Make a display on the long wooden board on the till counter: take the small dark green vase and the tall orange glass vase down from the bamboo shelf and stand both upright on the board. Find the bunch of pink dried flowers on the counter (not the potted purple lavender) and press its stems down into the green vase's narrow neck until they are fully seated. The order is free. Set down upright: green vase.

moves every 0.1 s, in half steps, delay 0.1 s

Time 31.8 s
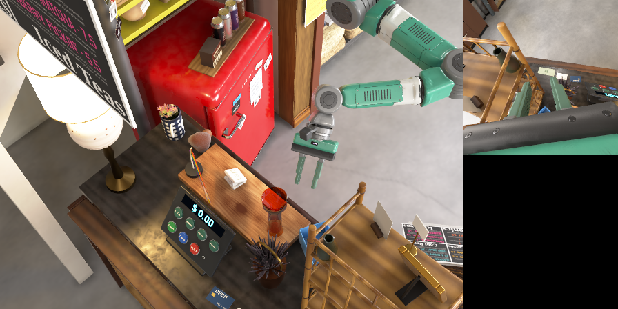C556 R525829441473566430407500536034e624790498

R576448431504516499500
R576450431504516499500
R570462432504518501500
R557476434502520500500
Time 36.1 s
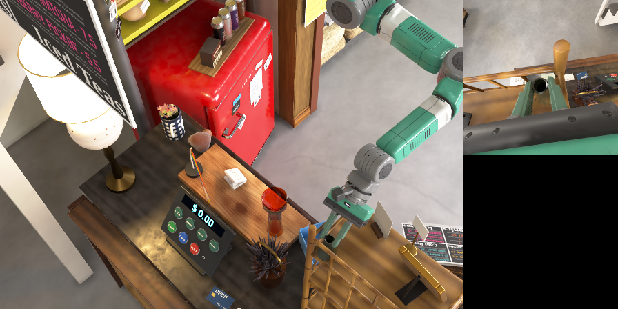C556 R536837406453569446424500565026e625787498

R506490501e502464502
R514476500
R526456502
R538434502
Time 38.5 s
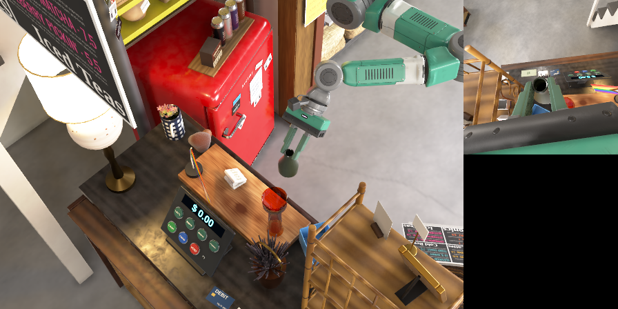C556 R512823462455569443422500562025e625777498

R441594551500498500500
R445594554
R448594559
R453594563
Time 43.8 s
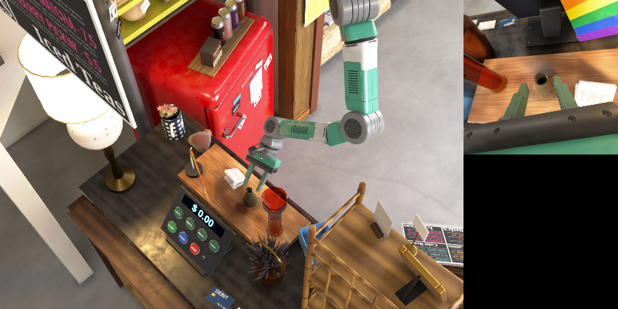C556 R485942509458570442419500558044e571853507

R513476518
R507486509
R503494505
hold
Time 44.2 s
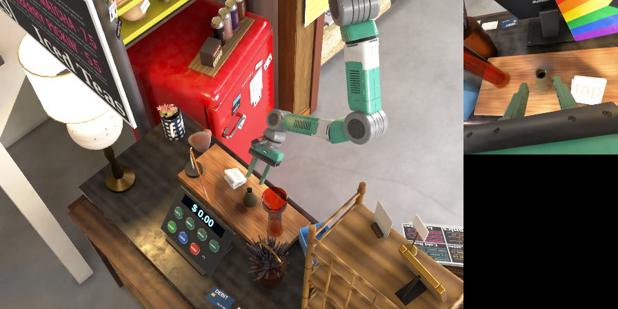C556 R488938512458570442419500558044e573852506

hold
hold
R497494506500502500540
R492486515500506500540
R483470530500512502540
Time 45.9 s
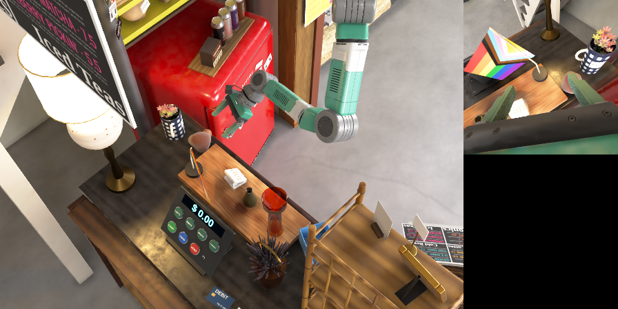C556 R455913558427564475467498594092e552852506

R416498594499534504500
R416498594499534504500
R416500592499536504500
R413508585499536506500
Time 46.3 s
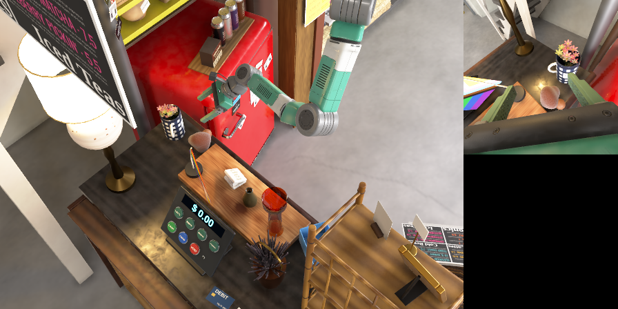C556 R439913576422562492488499599092e538854514

R413520575499536506500
R422532554499532504500
R434536532500526502500
R455532515500518502500
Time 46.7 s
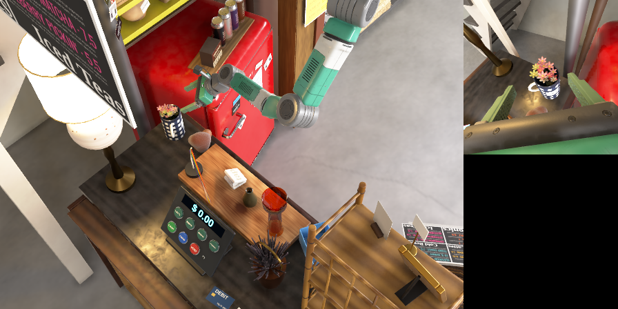C556 R421918589420559510513500599092e522851523

R473524506500510502500
R488514500500506500500
hold
R498500498
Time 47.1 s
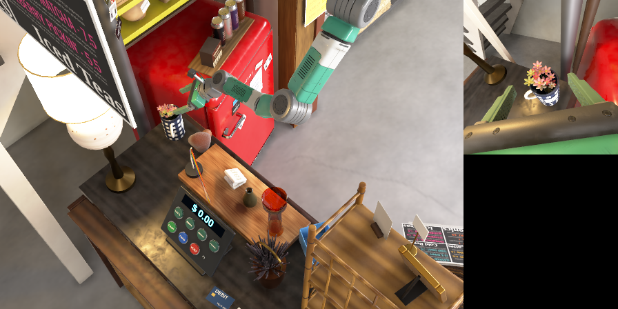C556 R418921590420559514518500598092e519851525

hold
hold
hold
R494504501
R486510502
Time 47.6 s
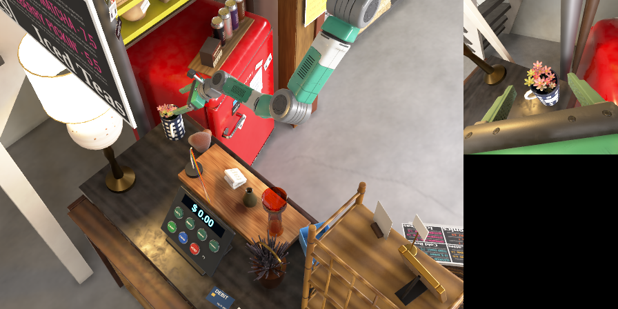C556 R418921590421559514518500598092e519851524

R473518504
R465526506
R458530508
R460532508
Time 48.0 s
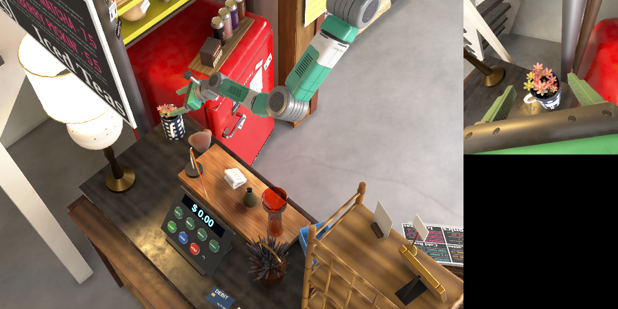C556 R413924591421559514518500598092e516851528

R465528506
R468524507
R475518504
R483512503
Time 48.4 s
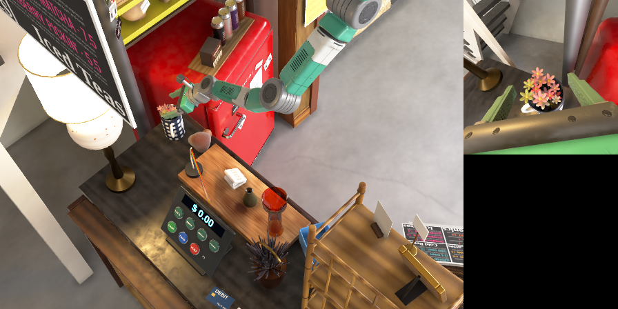C556 R406930592421559514518500598092e511851537

R492506501
R496502501
hold
R500500500500500500495
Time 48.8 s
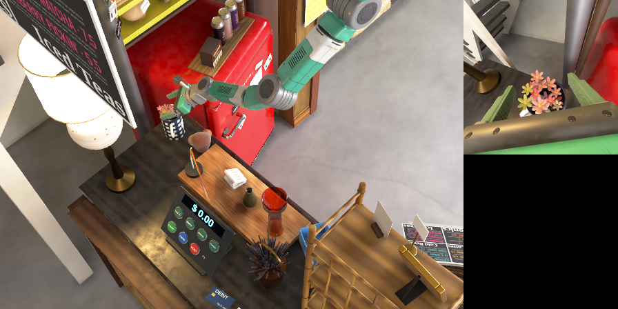C556 R403931592421559514518500598092e509851540

hold
R500500500500500500495
hold
R500500500500500500495
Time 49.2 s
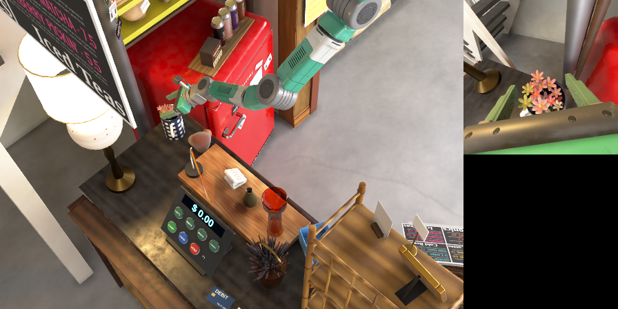C556 R404931592421559514518500598083e509851540

hold
R502500500500500500495
hold
R500500500500500500495
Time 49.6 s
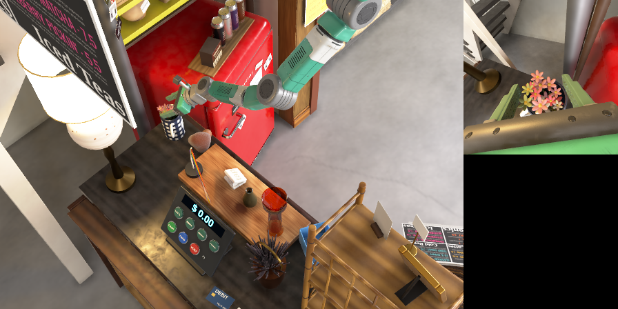C556 R404931592421559514518500598073e509851540

hold
R500500500500500500495
R500500500
hold
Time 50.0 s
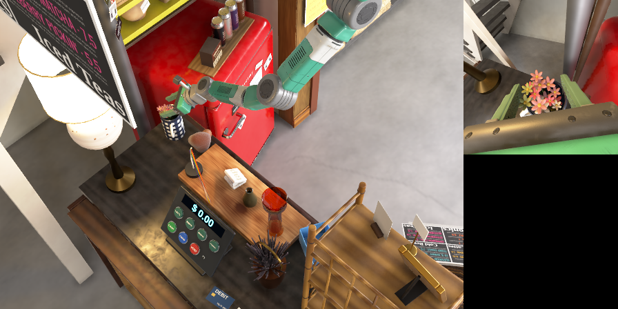C556 R404931592421559514518500598068e509851540

R500500500500500500495
R500500500
R500500500500500500505
hold
R500500500500500500505
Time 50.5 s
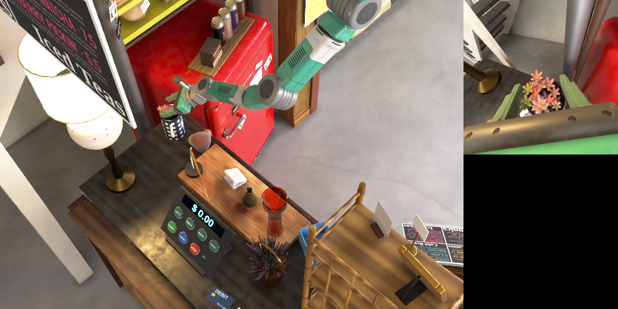C556 R404931592421559514518500598065e509851540

R500494500
R500486500
R498468500
R498446500
R498420500
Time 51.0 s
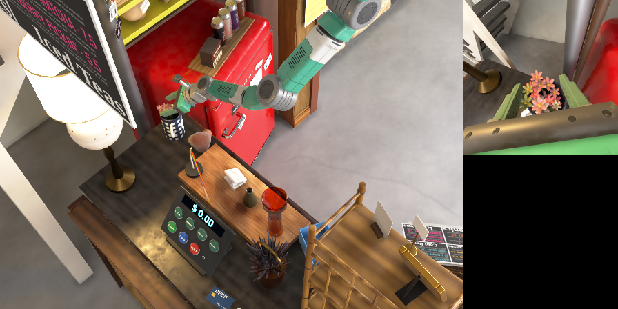C556 R404929592421559514518500598065e509850538

R500400500
R500388500
R500382500
R503384496500498500500
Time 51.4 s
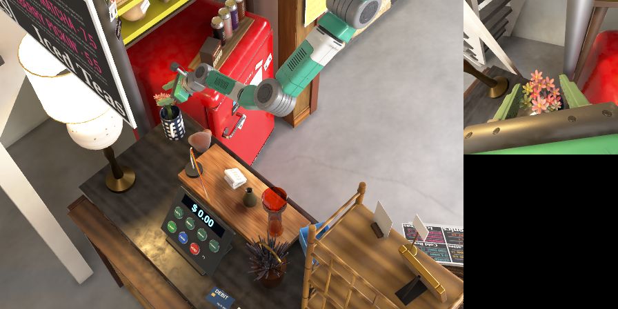C556 R404911592421559514518500598065e507843528

R507390491
R518408477500494502500
R531432458500488502500
R548462439500482500500
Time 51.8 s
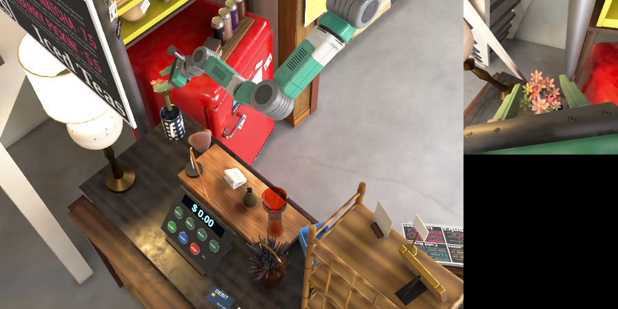C556 R406889589420559512515500599065e507833516

R561482423500476500500
R571496408500474500500
R576502405500472500500
R579502401500472500500
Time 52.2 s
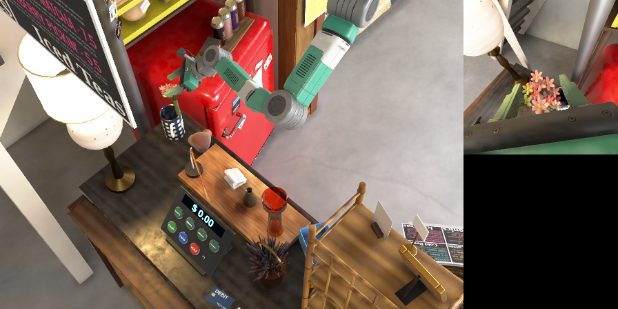C556 R417885577419559502503500600065e516835508

R578502403500472500500
R579504401500470500500
R579504401500470500500
R581504401500470500500
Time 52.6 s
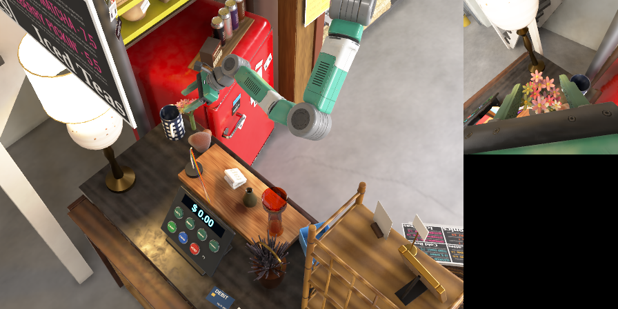C556 R432885559420559488484500599065e533838499

R581502401500472500500
R580502403500472500500
R581502401500470500500
R581502401500470500500
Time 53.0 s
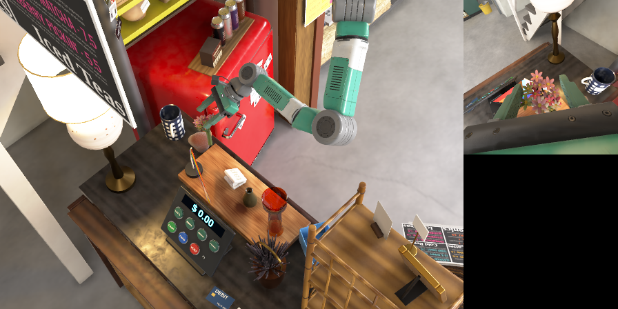C556 R448886540424559473467500594065e550837493

R581502401498472500500
R581502401498472500500
R580502403500472500500
R575506409500472500500
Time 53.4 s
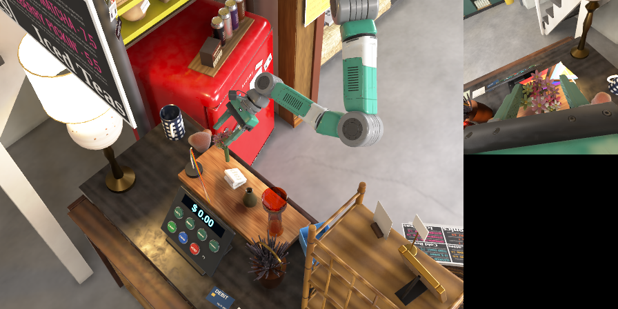C556 R464886522430559459450500586065e568833489

R567516420500476500500
R552530439498482500500
R537542457498488500500
R522552475500492500500
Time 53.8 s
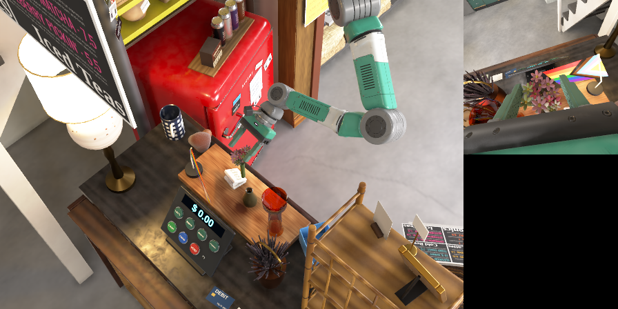C556 R477889507437559449437500577065e582829489

R510554487
R503550496
R500540500
R502526500
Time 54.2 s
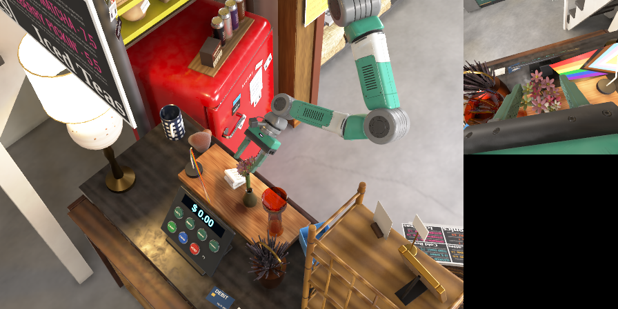C556 R480898503439559447434500575065e584832491

hold
hold
hold
hold
R500504500
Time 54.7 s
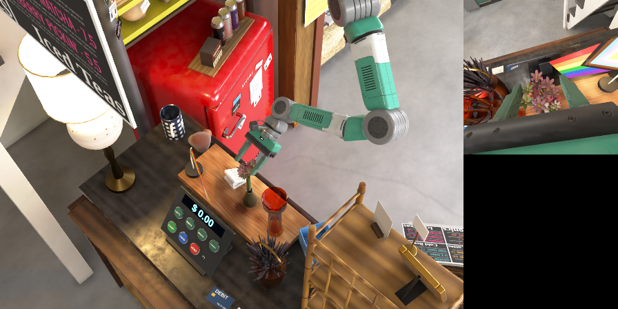C556 R480902503439559447434500575065e583834492

R500508502
R500512502
R500512502
R500512500
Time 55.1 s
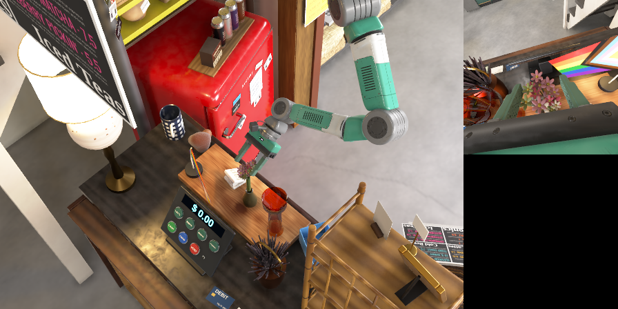C556 R480903503439559447434500575065e583834492

R500512500
R500512500
R500514500
R500514500
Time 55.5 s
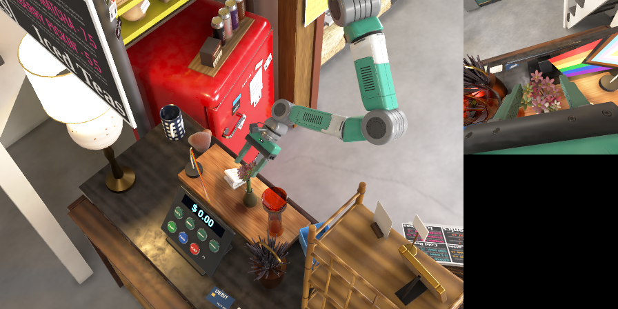C556 R480905503439559447434500575065e583835493

R500516500
R500516502
R500518502
R500518502
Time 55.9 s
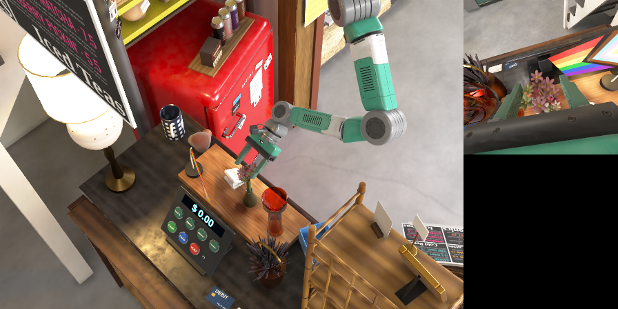C556 R480907503439558446434500575065e583836493

R502518500502500500505
R502518500
R502518500
R500518502
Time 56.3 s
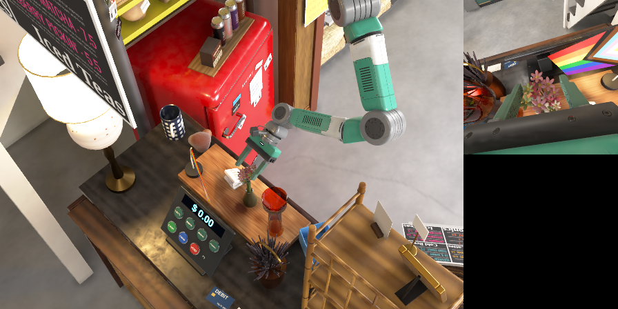C556 R480910503439558447434500575065e582837494

R500518502500500498500
R500518502
R500518500
R502518500
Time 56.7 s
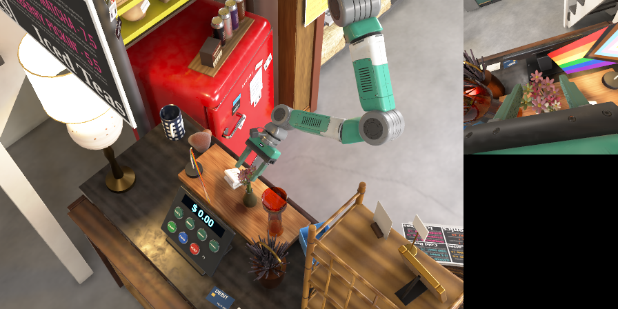C556 R480913503439558446434500575065e582839495

R502518500
R502520500
R500520500
R500518500
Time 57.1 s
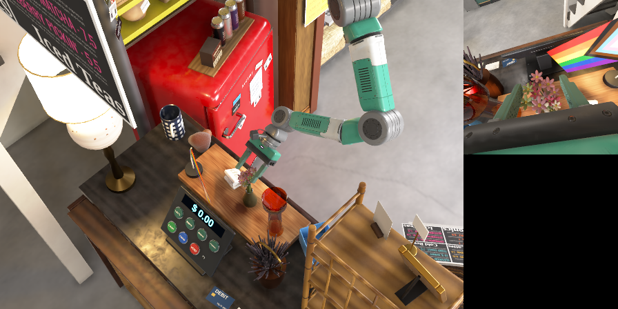C556 R480915503439558446434500575065e581839496

R500516500
R502518500
R502518500
R502518500
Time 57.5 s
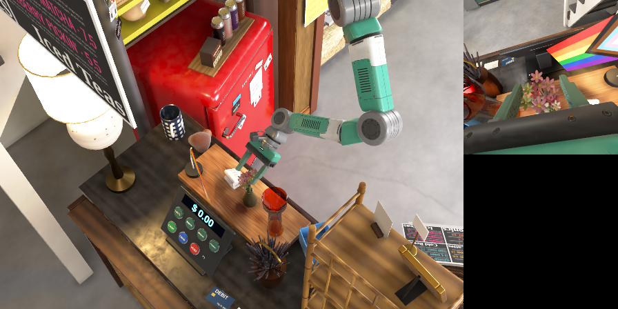C556 R480917503439558446434500575065e581840496

R500518500
R500518500
R502518500
R502518500
